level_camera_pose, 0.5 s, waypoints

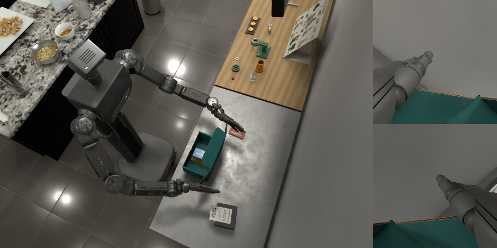R 1 1338 324, 70 5 71, 71 8 -70, 25, tips 47 87 63, 22 121 82, 4 129 86, -15 122 81, -33 101 74. L 122 1339 583, -9 5 -99, -99 -8 9, 25, tips 46 -87 62, 22 -121 81, 3 -129 86, -15 -122 82, -33 -100 75. Base. Camera 1549, -8 90 43, 100 9 0
R500835331570505571571508430025t500500500i500500500m500500500r500500500l500500500 L530835396491505401401492509025t500500500i500500500m500500500r500500500l500500500 B500500500

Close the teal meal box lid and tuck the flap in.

R493835342574504567567508426025t499500500i500499500m500500499r500499501l500502497 L518835395497504400400492502024r500501500l500500499
